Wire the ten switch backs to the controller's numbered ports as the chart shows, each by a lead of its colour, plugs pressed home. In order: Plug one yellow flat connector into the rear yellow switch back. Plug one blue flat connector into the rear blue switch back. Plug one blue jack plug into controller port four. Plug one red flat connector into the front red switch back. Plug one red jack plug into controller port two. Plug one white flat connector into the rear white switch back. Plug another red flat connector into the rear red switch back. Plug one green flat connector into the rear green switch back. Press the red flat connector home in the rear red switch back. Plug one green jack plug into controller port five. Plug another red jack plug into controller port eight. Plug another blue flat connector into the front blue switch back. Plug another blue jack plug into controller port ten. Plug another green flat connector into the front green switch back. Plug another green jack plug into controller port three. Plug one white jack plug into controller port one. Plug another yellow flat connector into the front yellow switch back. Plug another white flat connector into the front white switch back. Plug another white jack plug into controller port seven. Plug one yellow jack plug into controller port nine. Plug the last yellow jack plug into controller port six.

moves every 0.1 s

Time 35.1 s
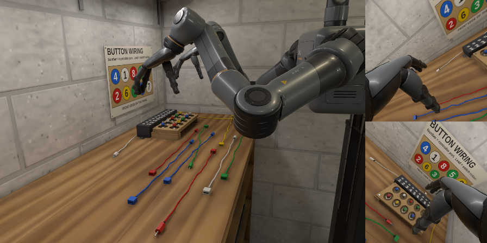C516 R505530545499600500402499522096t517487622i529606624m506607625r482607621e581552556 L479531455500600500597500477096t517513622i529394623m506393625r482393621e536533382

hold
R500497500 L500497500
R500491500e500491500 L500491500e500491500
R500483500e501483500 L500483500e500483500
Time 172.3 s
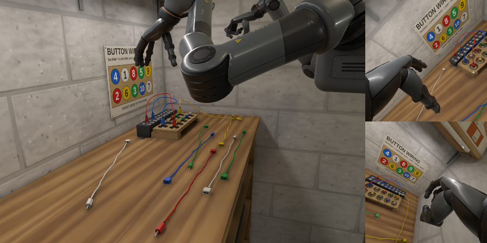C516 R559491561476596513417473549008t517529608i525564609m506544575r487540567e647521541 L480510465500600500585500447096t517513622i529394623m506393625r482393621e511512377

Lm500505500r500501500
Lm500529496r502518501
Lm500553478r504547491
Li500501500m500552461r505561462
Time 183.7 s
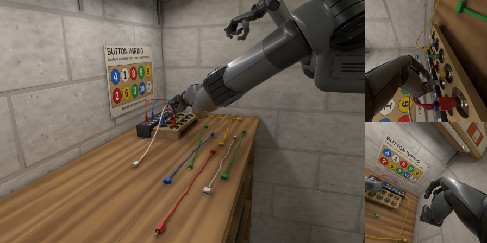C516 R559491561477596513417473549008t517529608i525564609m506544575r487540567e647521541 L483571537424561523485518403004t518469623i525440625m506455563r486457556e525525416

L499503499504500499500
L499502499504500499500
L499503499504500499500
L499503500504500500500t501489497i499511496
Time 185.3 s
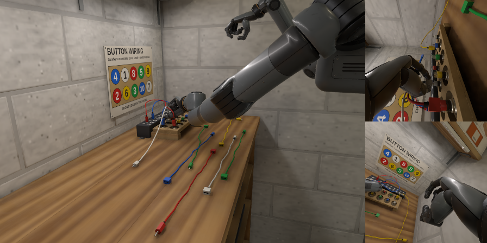C516 R559490560476596513417473549008t517529608i525564609m506544575r487540567e647521541 L483572537427560534487536408002t514467623i525441624m506455563r486457556e530532414

L496509500504500496500t509480493
L496509500503500498500
L496510500502500498500
L496509501501500498500
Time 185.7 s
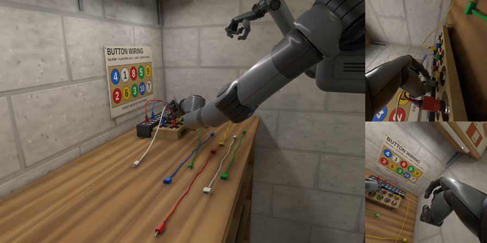C516 R559490560476596513417473549008t517529608i525564609m506544575r487540567e647521541 L483573536429560537488541410002t514467623i525441624m506455563r486457556e532534414

L496509501501500498500t505479493
L496508501502500498500
L495509501503500496500
L493509501502500495500
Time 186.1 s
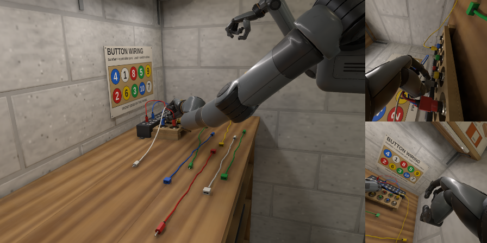C516 R560490560476596513417473549008t517529608i525564609m506544575r487540567e647521541 L482574537431561540489546412001t511466622i525441624m506455563r486457556e532533414

L493507501501500495500
L494505501498500497500
L495505501495501499500
L496505501495501501500
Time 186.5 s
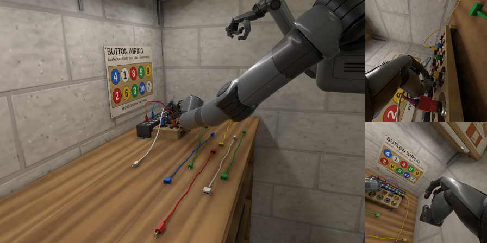C516 R560490560476596513417473549008t517529608i525564609m506544575r487540567e647521541 L482575537434564539491544411001t510466622i525442624m506455563r486457556e532533415

L497504500496500503500
L499502499499499504500
L501499499501500505500
L503496499500500506500e498500495
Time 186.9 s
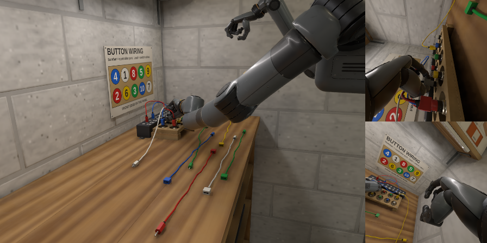C516 R559491560476596513417473549008t517529608i525564609m506544575r487540567e647521541 L482575537431562537489542410001t510466622i525441624m506455563r486457556e532534414

L503495498499500505500
L502495499499500503500t507486496i499514495
L502496499t507484495i499516494
Lt507482494i499519492
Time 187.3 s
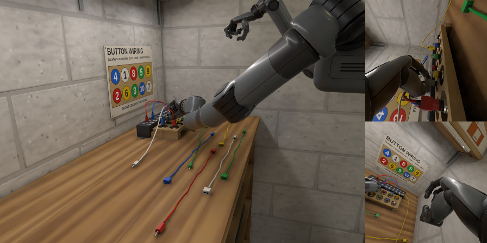C516 R558491561477596513417473549008t517529608i525564609m506544575r487540567e647521541 L482574537428558537486540409002t512466623i525440625m506455563r486457556e531534413

Lt506479493i498521491
hold
hold
L501499499
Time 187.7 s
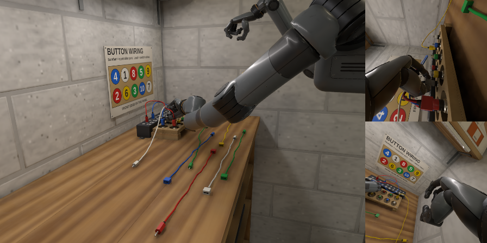C516 R558491561477596513417473549008t517529608i525564609m506544575r487540567e647521541 L482574536428558537486540409001t512466623i525440625m506455563r486457556e531533413

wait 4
Lt504490497i499511496
Lt501500500i500501500
Lt500501500i500499500
Lt500501500i500499500
Lt500501500i500498500
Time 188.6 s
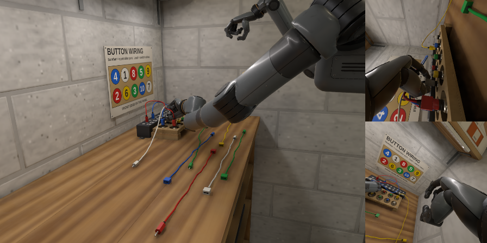C516 R559491561477596513417473549008t517529608i525564609m506544575r487540567e647521541 L483574536428558537486540409004t511468623i525438625m506455563r486457556e532534413

Lt500502500i500498500
Lt502506500i500495499m500501504r500502504
Lt504505500m500500506r500501505
Li500498500m500500506r500501505
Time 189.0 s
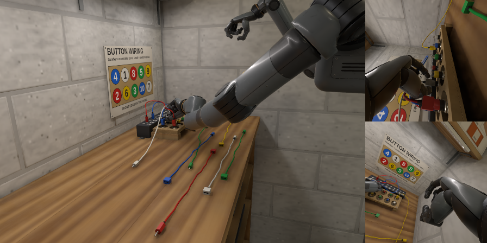C516 R559491561476596513417473549008t517529608i525564609m506544575r487540567e647521541 L483573536427558537486540409011t514472623i525433624m506456568r487458560e531533413

Lt504502500m500500506r500501506
Lt504502501m500500505
Lm500500504r500501504
L501499499t503502501
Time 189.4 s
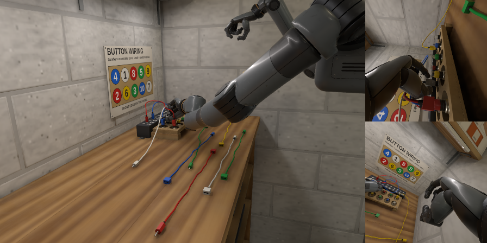C516 R559491560476596513417473549008t517529608i525564609m506544575r487540567e647521541 L483573536428559537486540409012t517473624i525434625m506456574r487460566e531533413

L503497498
L506494497r500500501
L509490496t499500500
L511485494
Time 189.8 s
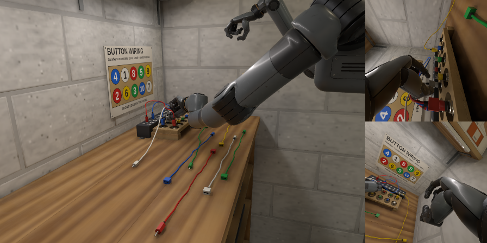C516 R559491561477596513417473549008t517529608i525564609m506544575r487540567e647521541 L485571535428558537486540409013t518474624i525434625m506456575r487460567e531534410

L513480493
L514473492
L514466492500499500500
L513460490500498499500e482485487
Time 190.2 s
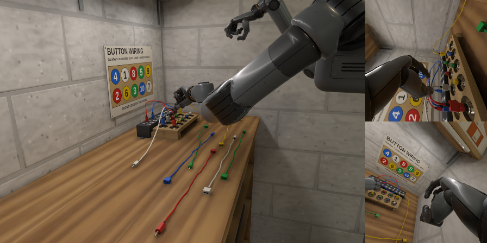C516 R559491561476596513417473549008t517529608i525564609m506544575r487540567e647521541 L491557531428558537487540409013t517474624i525434625m506456575r487460567e526532404

L512457488499497497500
L511459485497494494500
L511466481495491489500
L511476478495487485500
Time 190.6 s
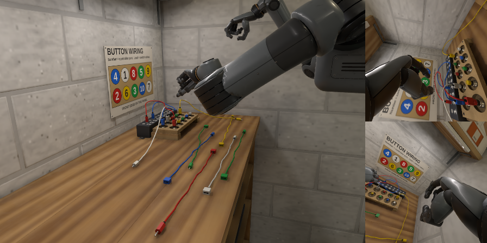C516 R559491561476596513417473549008t517529608i525564609m506544575r487540567e647521541 L496542524432569527501537407012t517474624i525434625m506456575r487460567e519525400

L511486476495484481500e497495502
L511493476496482478500e500500503
L510497475497481476500
L510500474500480475500
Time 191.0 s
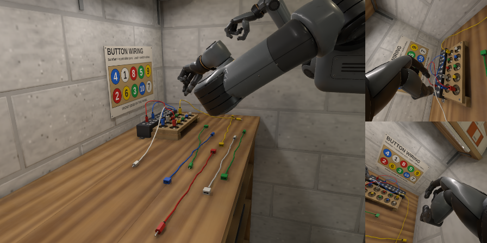C516 R559491561477596513417473549008t517529608i525564609m506544575r487540567e647521541 L501540513451587509530527409012t517474624i525434625m506456575r487460567e519525400

L510502473502480475500
L510506471504480476500
L510510470506481477500
L510513469508481477500
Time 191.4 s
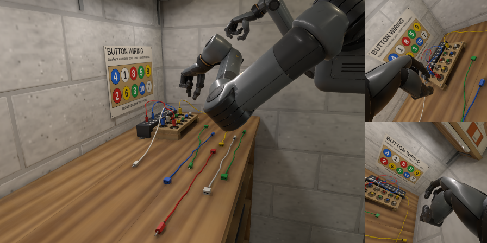C516 R559491561476596513417473549008t517529608i525564609m506544575r487540567e647521541 L507543501483598505562515423012t517474624i525434625m506456575r487460567e524533395

L510515468509480477500
L510516468511480478500
L510518468512481480500
L511519469514481481500
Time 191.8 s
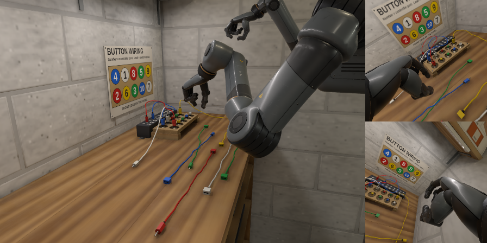C516 R559491561477596513417473549008t517529608i525564609m506544575r487540567e647521541 L513550486515596524585500448012t517474624i525434625m506456575r487460567e536545383

L511519469516481482500
L511521470517482483500e548518459
L511522472516483486500
L512524473514485489500
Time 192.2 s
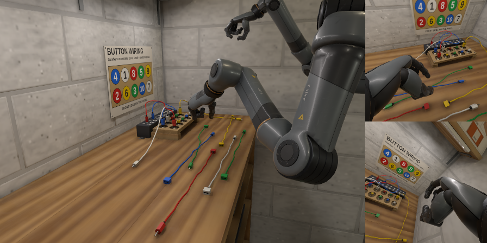C516 R559491560477596513417473549008t517529608i525564609m506544575r487540567e647521541 L518559474526582552595488471012t517474624i525434625m506456575r487460567e557553366

L511526475512489492500
L511530476508493495500
L510532478504496497500
L509531481
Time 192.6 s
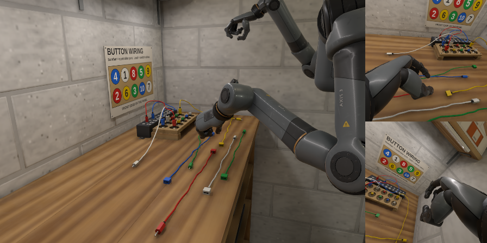C516 R559491560476596513417473549008t517529608i525564609m506544575r487540567e647521541 L523571464526574562596484479012t517474624i525434625m506456575r487460567e576552353

L507528484
L506522488
L504514492
L502507496
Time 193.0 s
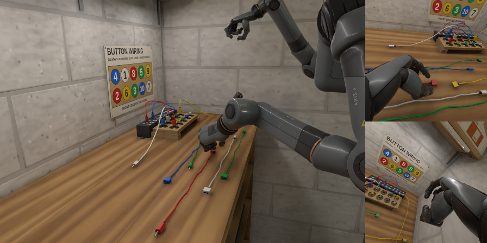C516 R559491560477596513417473549008t517529608i525564609m506544575r487540567e647521541 L525579460526574562596484479012t517474624i525434625m506456575r487460567e582550347

L500503498
hold
hold
hold
L500501503
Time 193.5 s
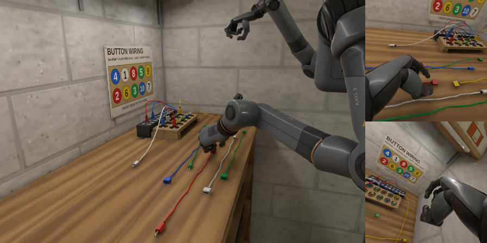C516 R559491561477596513417473549008t517529608i525564609m506544575r487540567e647521541 L525580459526574562596484479012t517474624i525434625m506456575r487460567e583550347

L499504507
L498508512
L498511515
L498511515
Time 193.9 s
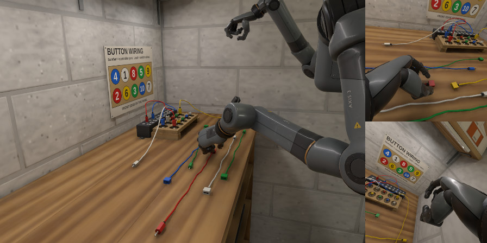C516 R559491561477596513417473549008t517529608i525564609m506544575r487540567e647521541 L524583464526574562596484479012t517474624i525434625m506456575r487460567e582552351

L499511512
L499511507
L499510502
L500507500
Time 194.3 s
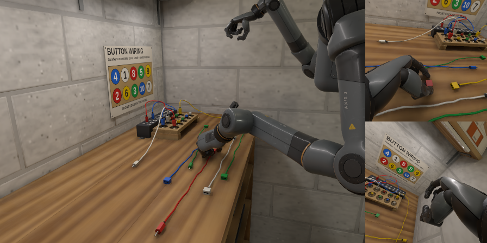C516 R559491561477596513417473549008t517529608i525564609m506544575r487540567e647521541 L524588467526574562596484479012t517474624i525434625m506456575r487460567e581553355

L500504500
L500503500
hold
hold
Lt500494500i500504500
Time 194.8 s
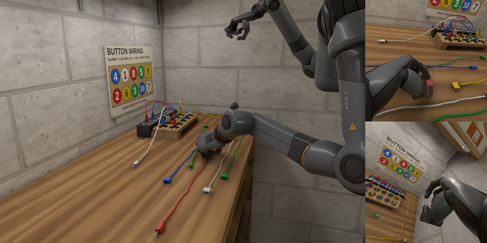C516 R559491560476596513417473549008t517529608i525564609m506544575r487540567e647521541 L524588468526574563597485479012t517474624i525435625m506456575r487460567e582553355

hold
Lt500494500i500505500
Lt499494500i499505500
Lt499496499i500501500
